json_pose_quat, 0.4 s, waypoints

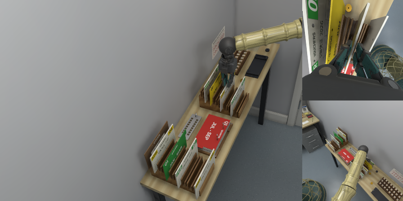R 797 -391 171, 0 0 -100, -100 1 0, 15. Base. Camera 367 791 1317, 46 -55 -70, -85 -49 -17
{"arm": {"position": [0.797, -0.391, 0.171], "rotation": [0.000, 0.704, -0.710, -0.001], "gripper": 0.015}, "base": [0.000, 0.000, 0.000]}

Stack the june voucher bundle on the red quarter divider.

{"arm": {"position": [0.797, -0.390, 0.166], "rotation": [-0.004, 0.704, -0.710, 0.001], "gripper": 0.000}}
